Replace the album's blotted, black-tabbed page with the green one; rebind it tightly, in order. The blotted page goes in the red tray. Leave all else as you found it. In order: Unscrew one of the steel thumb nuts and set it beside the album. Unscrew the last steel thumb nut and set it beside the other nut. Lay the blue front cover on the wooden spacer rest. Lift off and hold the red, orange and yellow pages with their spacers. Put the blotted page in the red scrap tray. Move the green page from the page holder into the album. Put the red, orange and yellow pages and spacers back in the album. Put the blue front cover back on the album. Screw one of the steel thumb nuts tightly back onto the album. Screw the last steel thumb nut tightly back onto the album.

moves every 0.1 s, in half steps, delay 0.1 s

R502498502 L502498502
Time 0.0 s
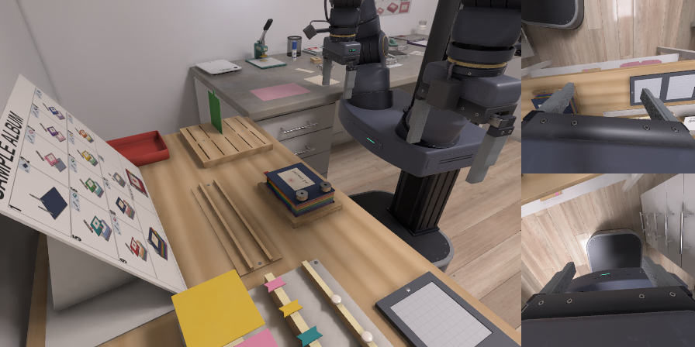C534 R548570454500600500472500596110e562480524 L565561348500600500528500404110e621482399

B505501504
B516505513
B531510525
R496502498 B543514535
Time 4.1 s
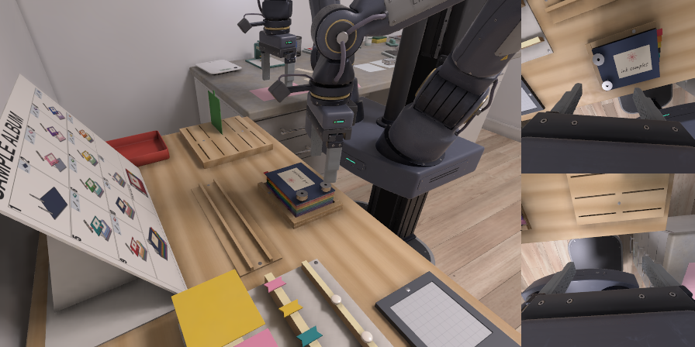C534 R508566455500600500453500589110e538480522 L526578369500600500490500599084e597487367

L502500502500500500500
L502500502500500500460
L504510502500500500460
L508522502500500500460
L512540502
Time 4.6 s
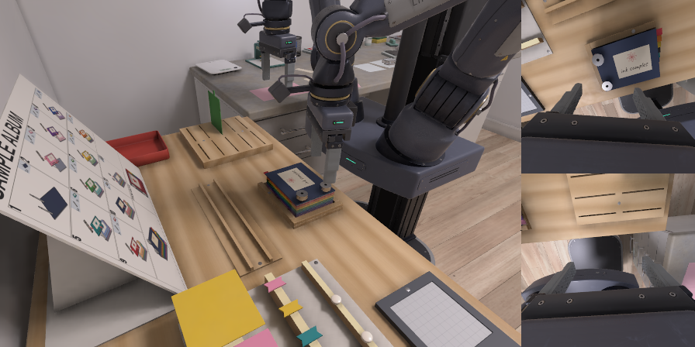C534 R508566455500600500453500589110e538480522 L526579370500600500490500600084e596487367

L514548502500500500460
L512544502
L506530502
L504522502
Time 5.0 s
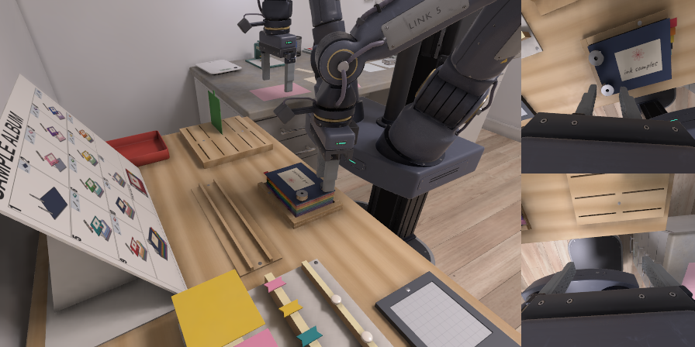C534 R508566455500600500453500589110e538480522 L528588370501600500490500600033e594489365

L502518502
L502510500
hold
hold
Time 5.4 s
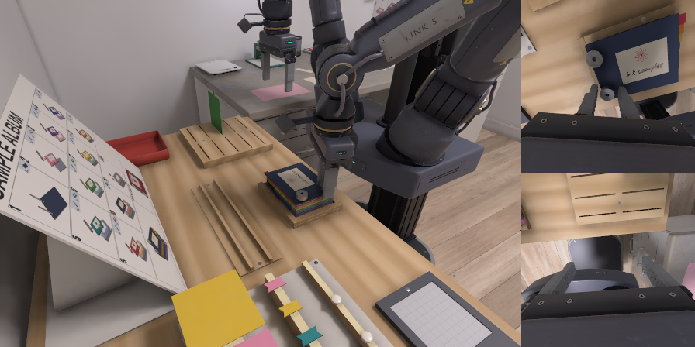C534 R508566455500600500453500589110e538480522 L528592370500600500490500600033e593490363

L500496500
L500490500500500500480
hold
L502494502
hold
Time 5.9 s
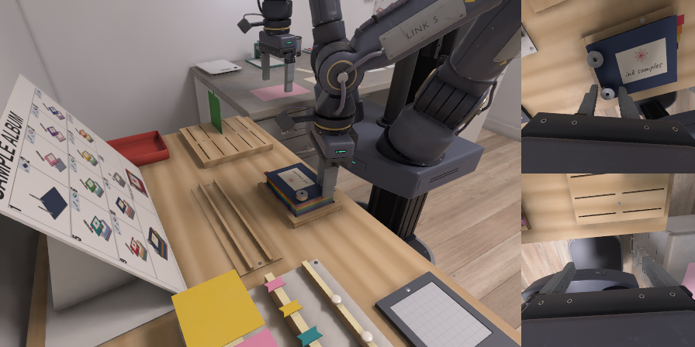C534 R508566455500600500454500589110e538480522 L528591370500600500491500600033e593490364

hold
hold
hold
L502498500500500500493
L502498500500500500504
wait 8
L502496502
hold
hold
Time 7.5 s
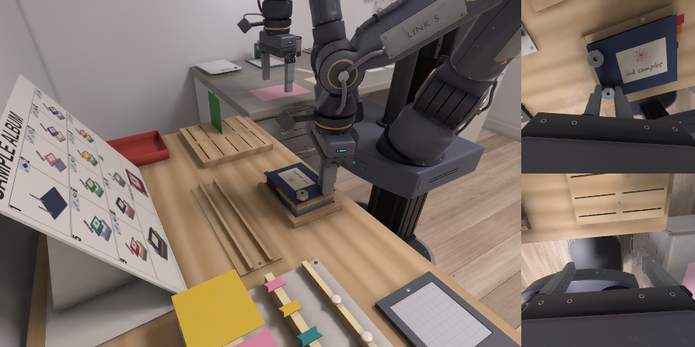C534 R508566455500600500453500589110e538480522 L528591370501600500490500600020e594489364

hold
L502498502500492502500
L502498502500454502500
L502496502500412500500
L502496502500390500500
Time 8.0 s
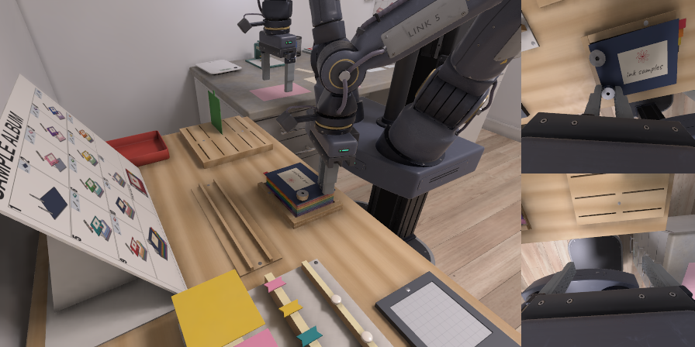C534 R508566455500600500453500589110e538480522 L528591370500600500477500597020e594489365

L502496502500388500500
L502496502500388500500
L502498502500386500500
L502498502502386500500
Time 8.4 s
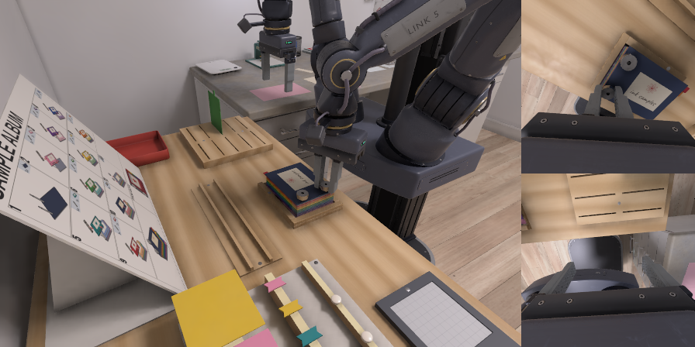C534 R508566455500600500453500589110e538480522 L528591370500600500413500549020e593487368

L502498502502388500500
L502496502500390500500
L502496502500388500500
L502496502500388500500
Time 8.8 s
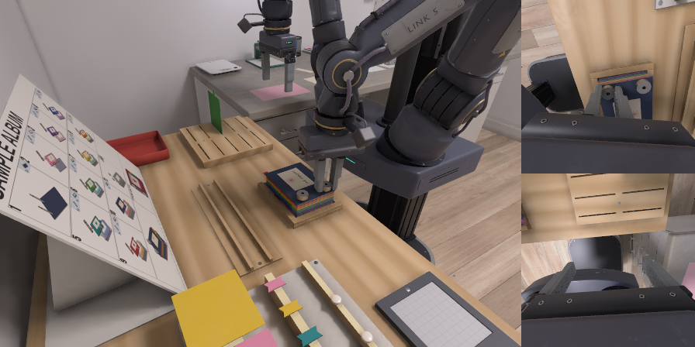C534 R508566455500600500453500589110e538480522 L529591370500600500405500468020e592485371

L502498502502386500500
L502498502502388500500
L502496502500388500500
L502496502500390500500
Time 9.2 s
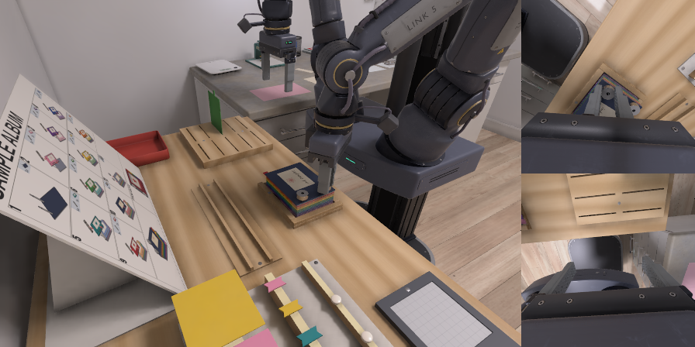C534 R508566455500600500453500589110e538480522 L529591370500600500461500408020e591484374

L502498500502388500500
L502498500502388500500
L502496502500386500500
L500496502500388500500
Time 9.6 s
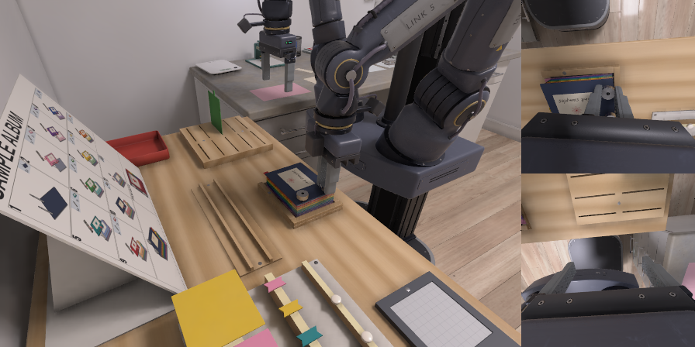C534 R508566455500600500453500589110e538480522 L529591370500600500542500409020e590483376

L500496502500388500500
L500498502500388500500
L502498500500390502500
L502498500500390502500
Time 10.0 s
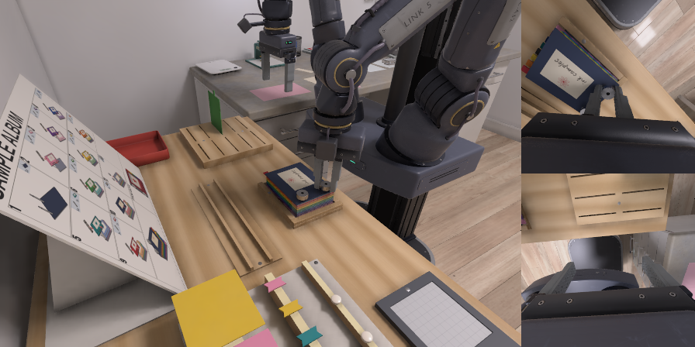C534 R508566455500600500453500589110e538480522 L528591370501600500596499471020e588482379

L502496500500386500500
L500496502500388500500
L500496502500388500500
L502498502500386502500
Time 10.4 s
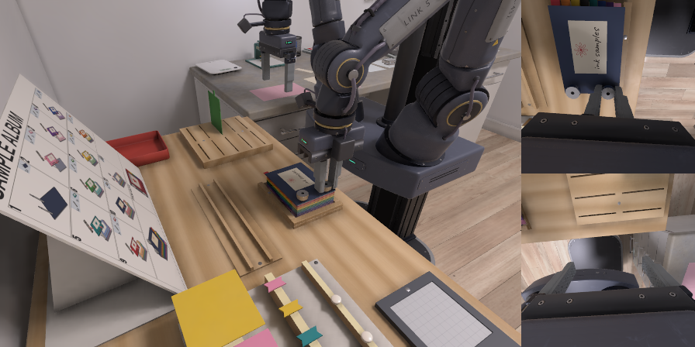C534 R508566455500600500453500589110e538480522 L529591370501600500586499551020e587481382

L502498502500386502500
L502498502500390500500e496498510
L502496502500396500513
L502496502500434500500
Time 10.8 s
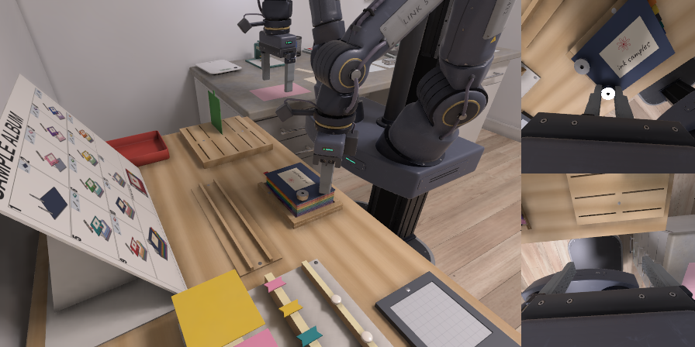C534 R508566455500600500453500589110e538480522 L528591370500600500520500598020e585480385

hold
hold
L502498500500500500500
hold
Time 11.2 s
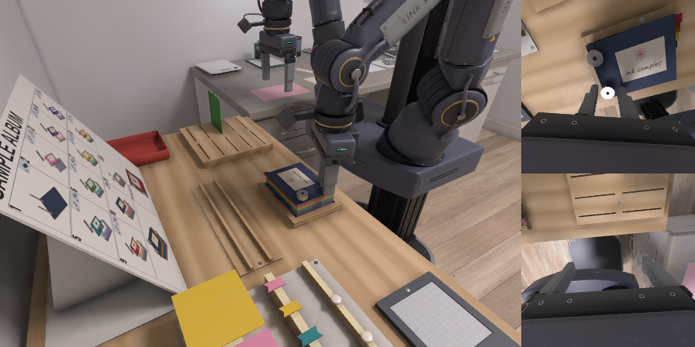C534 R508566455500600500453500589110e538480522 L529590370500600500491500600033e585480386

hold
hold
L502498502500546500500
L502498502500594500500
L500500500500612500500
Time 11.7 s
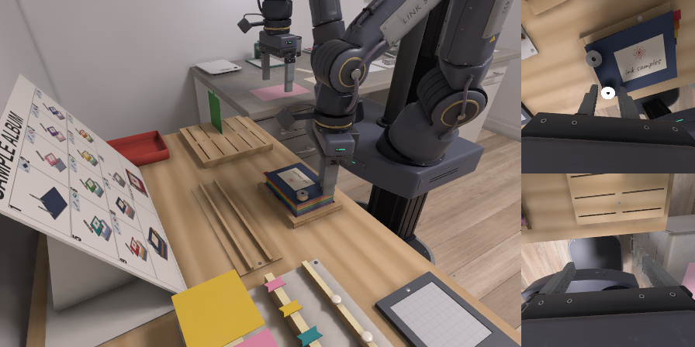C534 R508566455500600500453500589110e538480522 L529590370500600500503500600033e585480386

L500500500500610500500
L502498500500612500500
L502498502500610500500
L502498502500612500500
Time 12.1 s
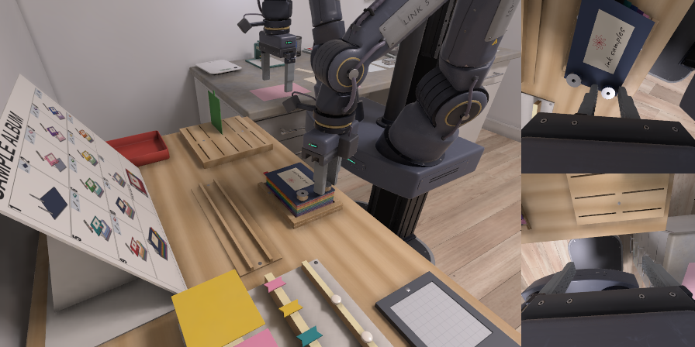C534 R508566455500600500453500589110e538480522 L529590370500600500576500565033e587481382

L502498500500614500500
L502500500500610500500
L500500502500610500500
L500498502500614500500
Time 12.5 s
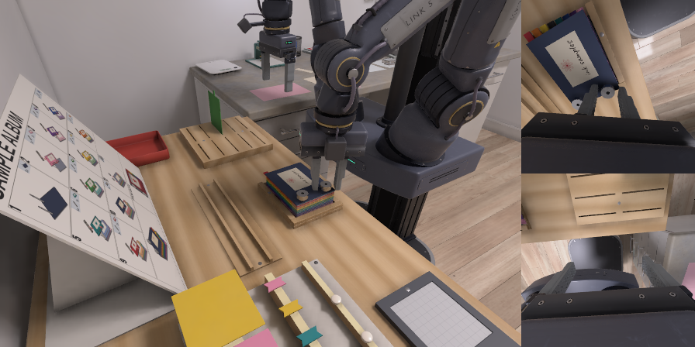C534 R508566455500600500453500589110e538480522 L529590370500600500599500487033e588482379

L502498500500614500500
L502498500500612500500
L502500502500612500500
L500500502500612500500
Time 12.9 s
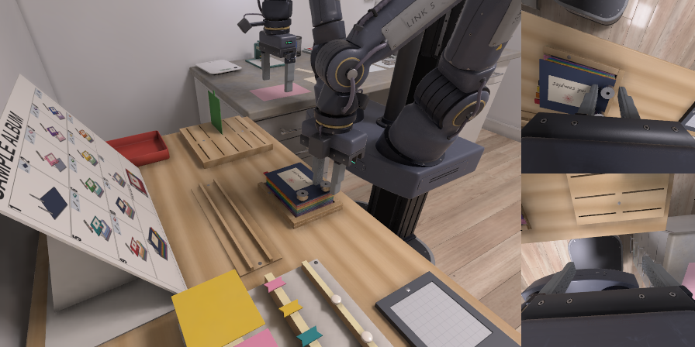C534 R508566455500600500453500589110e538480522 L529590370500600500557500418033e590483377

L500498500500612500500
L502498500500612500500
L502498500500614500500
L502500500498610500500
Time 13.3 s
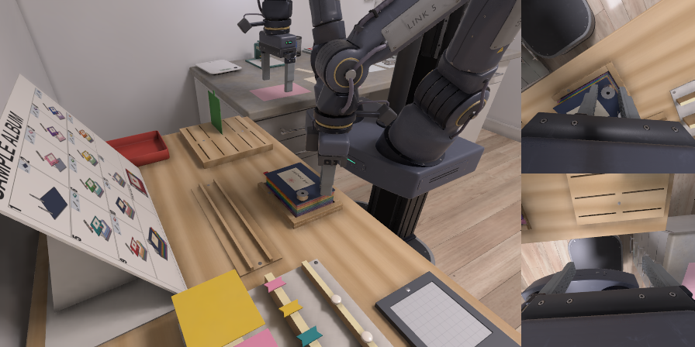C534 R508566455500600500453500589110e538480522 L528590370500600500476500403033e591484374

L502500502498612500500
L502498502500614500500
L500498500500612500500
L500498500500612500500
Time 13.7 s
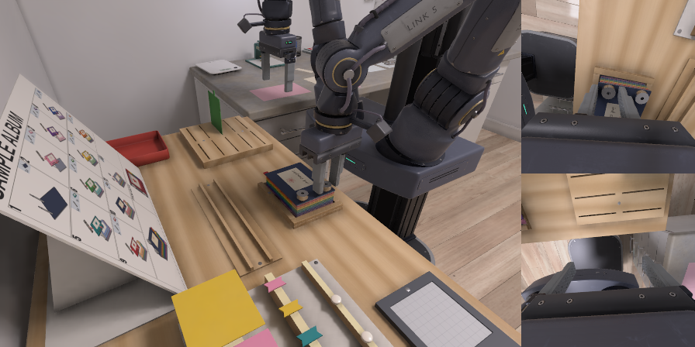C534 R508566455500600500453500589110e538480522 L529590370500600500412500453033e592485372

L502498502500614500500
L502500502500612500500
L502500502500612500500
L500500500500612500500
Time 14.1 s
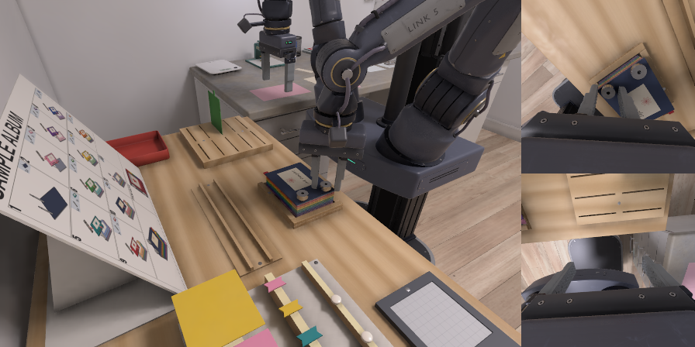C534 R508566455500600500453500589110e538480522 L529590370500600500406500533033e592487369

L500498500500612500500
L502498500500612500500
L502498502500604502500e508510480
L502498502500564502500
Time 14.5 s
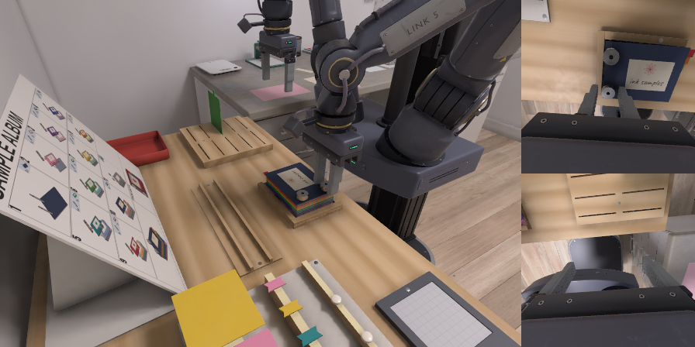C534 R508566455500600500453500589110e538480522 L529590370501600500463500593033e593488366

L502500500500522500500
hold
L500498502500500500480
hold
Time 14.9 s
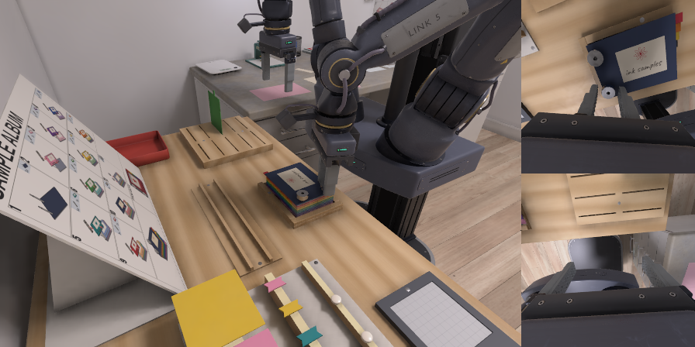C534 R508566455500600500453500589110e538479522 L529590370500600500491500600033e594489364

hold
L502500500
hold
hold
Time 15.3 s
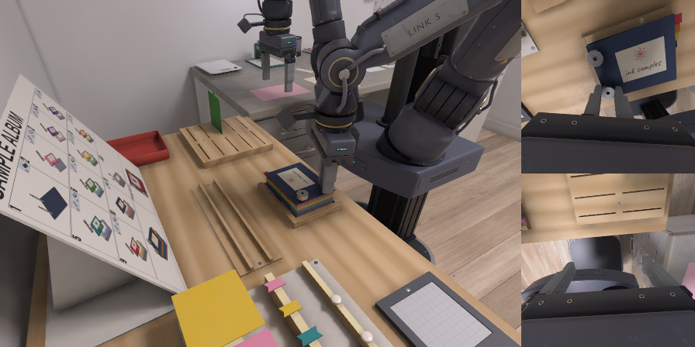C534 R508566455500600500453500589110e538479522 L528590370500600500491500600020e594489364

hold
hold
L502500502500452500504
L502500502500406500500
L502500502500390500500
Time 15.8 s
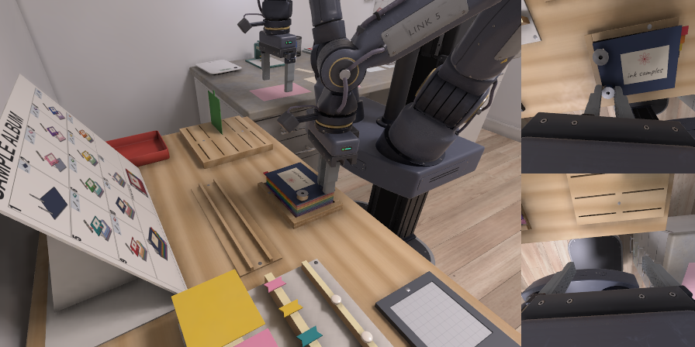C534 R508566455500600500453500589110e538479522 L528590370500600500467500594019e594489364

L502500502500388500500
L502500502500390500500
L502500502500390500500
L502500502500388500500
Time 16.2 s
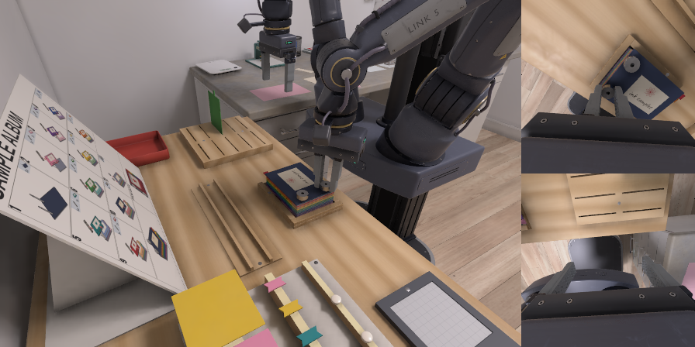C534 R508566455500600500453500589110e538479522 L528590370500600500408500540020e593487368

L502500502500388500500
L502500502500386500500
L502500502500386500500
L502500500500388500500
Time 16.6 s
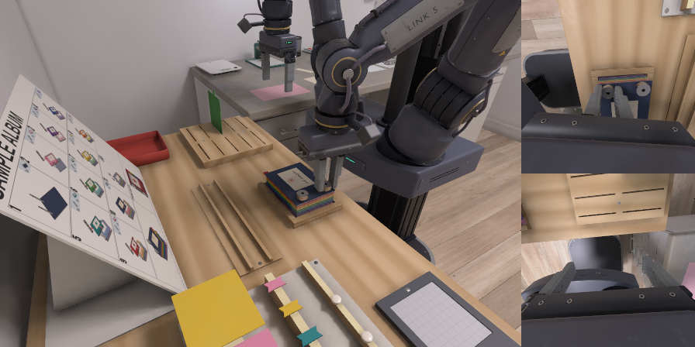C534 R508566455500600500453500589110e538479522 L529590370500600500409500458020e592485371

L502500500500386500500
L502500500500390500500
L502500500500390500500
L502500500500390500500
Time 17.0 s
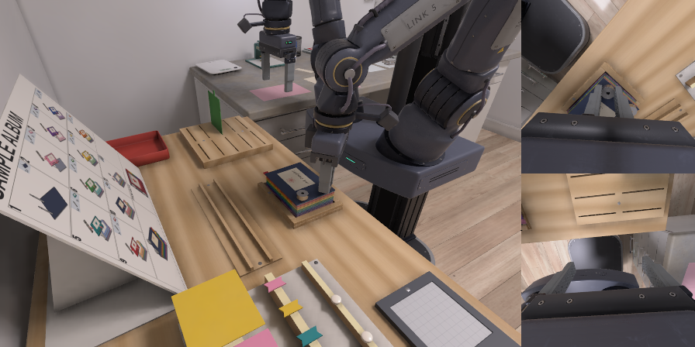C534 R508566455500600500454500589110e538479522 L529590370500600500471500404020e591484373

L502500500500388500500
L502500500500390500500
L502500500500388500500
L502500500500390500500
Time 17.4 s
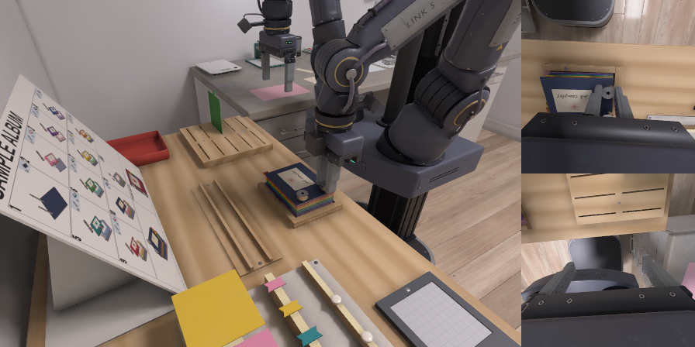C534 R508566455500600500454500589110e538479522 L529590370500600500551500414020e590483376

L502500500500388500500
L502500500500390500500
L502500500500388500500
L502500500500390500500
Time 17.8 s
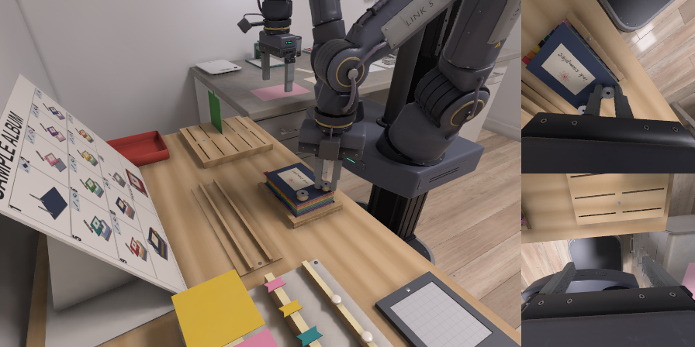C534 R508566455500600500453500589110e538479522 L529590370500600500598500480020e589482379

L502500500500388500500
L502500500500388500500
L502500500500388500500
L502500502500388500500
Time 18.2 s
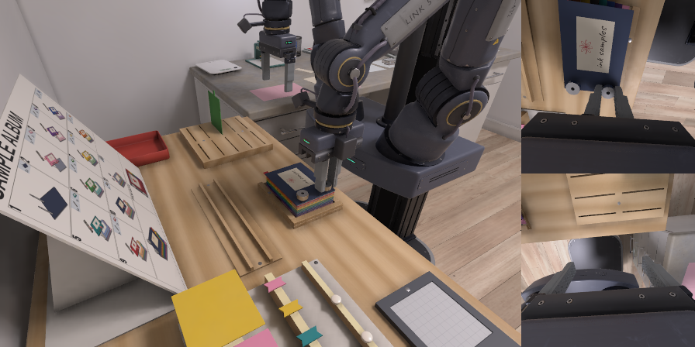C534 R508566455500600500453500589110e538479522 L529590370500600500580500560020e587481382

L502500502500390500500e494500510
L502500502500388500500
L502500502500394500513
L502500502500432500500
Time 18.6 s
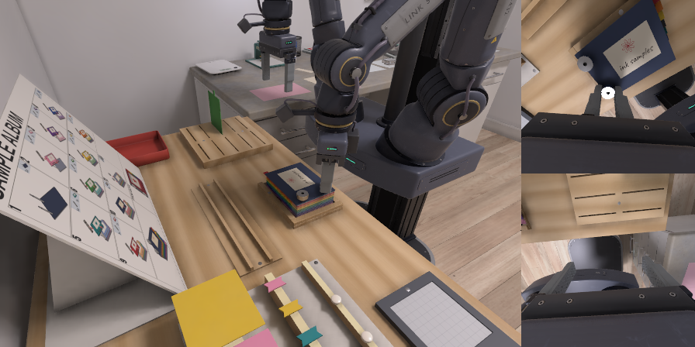C534 R508566455500600500453500589110e538480522 L529590370500600500510500600020e586480385

hold
hold
hold
L500498500500500500500
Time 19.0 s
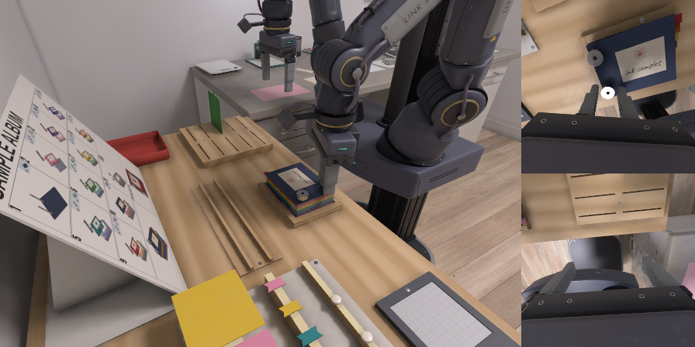C534 R508566455500600500453500589110e538480522 L529590370500600500490500600033e585480386

hold
hold
hold
L502500500500546500500
L502500500500594500500
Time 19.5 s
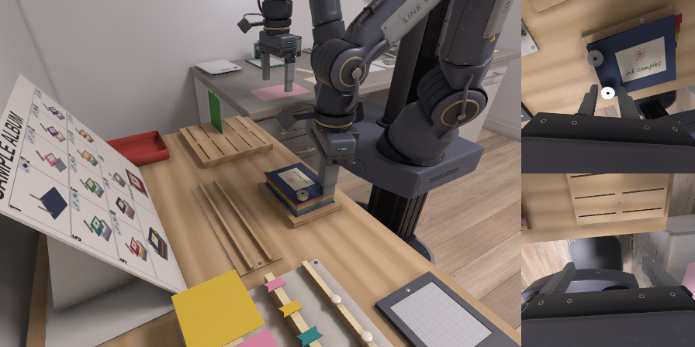C534 R508566455500600500453500589110e538480522 L529590370500600500490500600033e585480386

L502498500500612500500
L500498502500612500500
L500498502500610500500
L502498500500612500500
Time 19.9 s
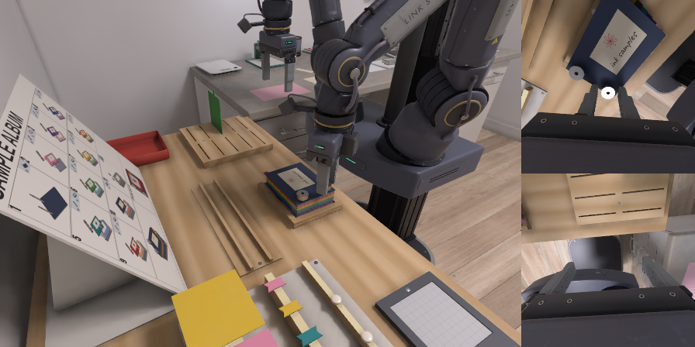C534 R508566455500600500453500589110e538480522 L529590370500600500561500579033e587481383

L502498500500612500500
L502500502500612500500
L502500502500610500500
L502498500500612500500
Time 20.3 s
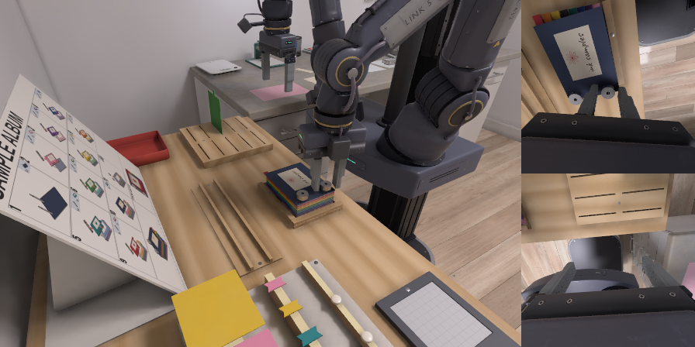C534 R508566455500600500453500589110e538480522 L529590370500600500600500507033e588482380

L500498500500612500500
L500498502500614500500
L500500502500614500500
L502500500500610500500
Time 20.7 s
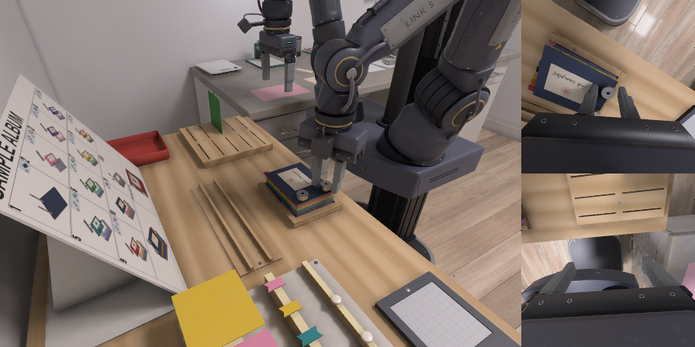C534 R508566455500600500453500589110e538480522 L528590370500600500572500431033e589483377

L502500500500610500500
L502498500500612500500
L502498502500612500500
L502498502500612500500
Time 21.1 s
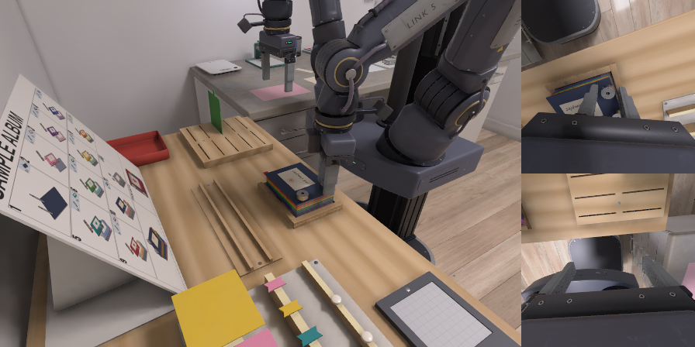C534 R508566455500600500453500589110e538480522 L529590370500600500497500400033e590484375

L502500500500614500500
L500500500500612500500
L500498502500612500500
L502498502500612500500
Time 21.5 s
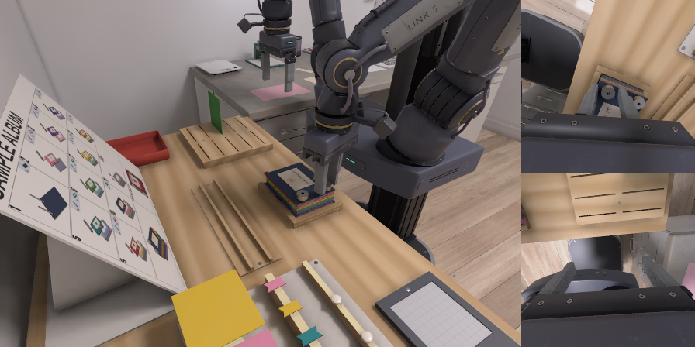C534 R508566455500600500453500589110e538480522 L529590370500600500424500436033e591485372

L502498500500612500500
L502500500500610500500
L500500502500610502500
L500498502500612502500
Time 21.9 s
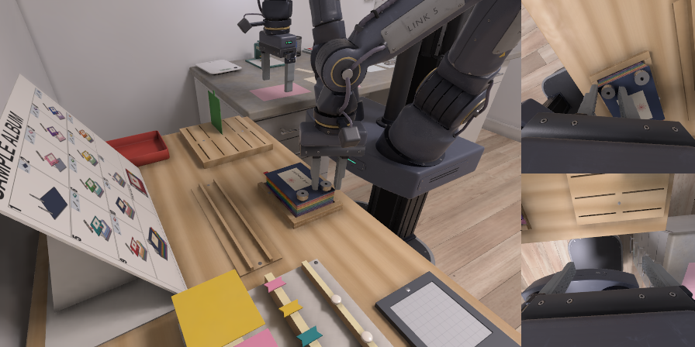C534 R508566455500600500453500589110e538480522 L529590370501600500401501514033e592486369

L502498500500612500500
L502500500500612500500
L502500502500610500500
L502498502500606500500
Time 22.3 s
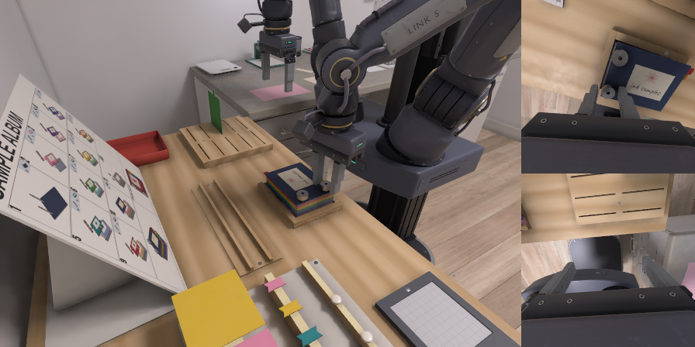C534 R508566455500600500453500589110e538480522 L529590370500600500443500582033e593488367

L500498502500566500500e506508486
L500498500
hold
L502498502500500502478
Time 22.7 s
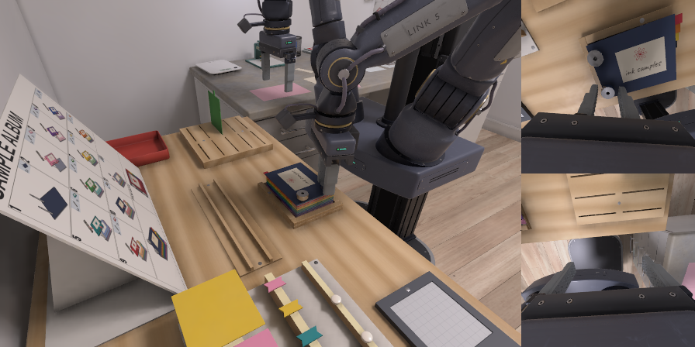C534 R508566455500600500453500589110e538480522 L529590370501600500490500600033e594489364

hold
L502500502500500500500
L500500500
hold
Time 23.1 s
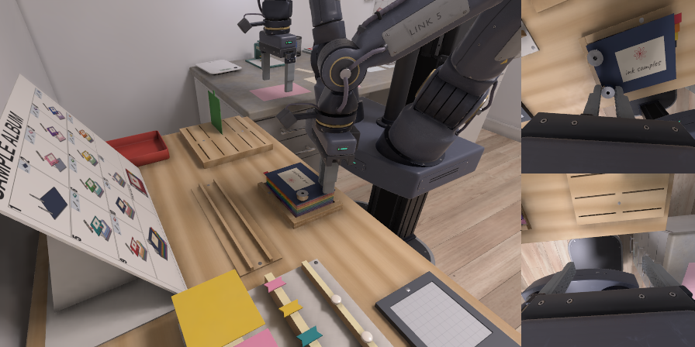C534 R508566455500600500453500589110e538480522 L529590370500600500491500600020e594489364

hold
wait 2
L502500502500452500500
L502500502500406500500
L502500502500388500500
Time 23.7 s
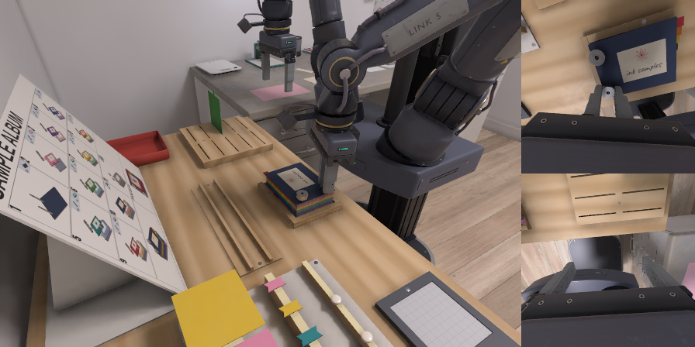C534 R508566455500600500453500589110e538480522 L529590370500600500478500597019e594489365

L502500502500390500500
L502500500500388500500
L502500500500386500500
L502500500500388500500
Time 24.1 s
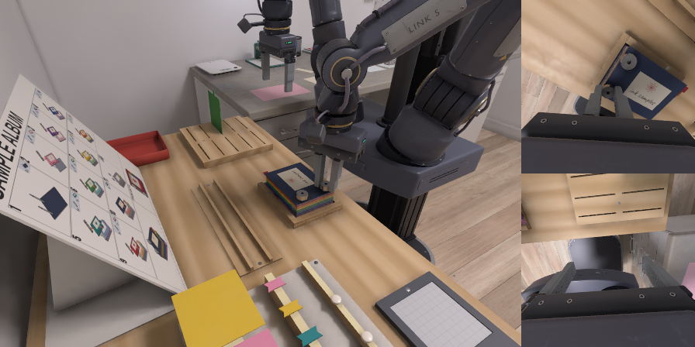C534 R508566455500600500454500589110e538480522 L528590370500600500413500549019e593487368

L502500500500386500500
L502500500500388500500
L502500500500390500500
L502500500500386500500
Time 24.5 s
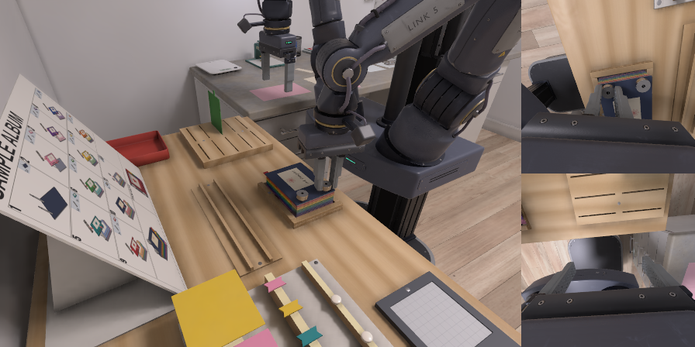C534 R508566455500600500454500589110e538480522 L528590370500600500405500469019e592485371

L502500500500388500500
L502500502500388500500
L502500502500386500500
L502500502500388500500
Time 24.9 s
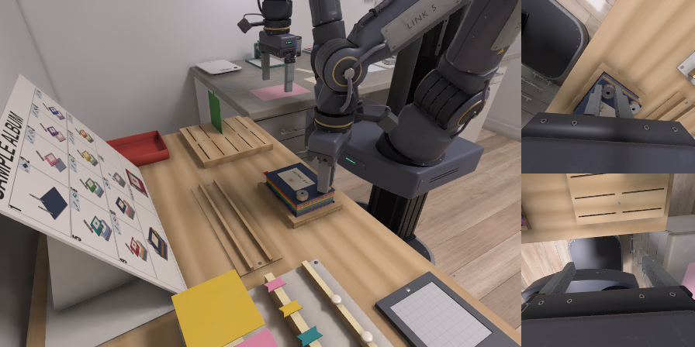C534 R508566455500600500454500589110e538480522 L528590370500600500461500408019e591484374

L502500502500390500500
L502500502500388500500
L502500502500388500500
L502500502500386500500
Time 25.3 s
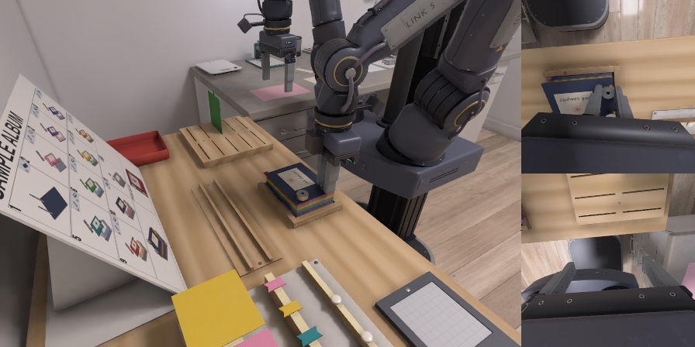C534 R508566455500600500453500589110e538480522 L528590370500600500541500409019e590483376

L502500502500390500500
L502500502500388500500
L502500502500388500500
L502500502500388500500
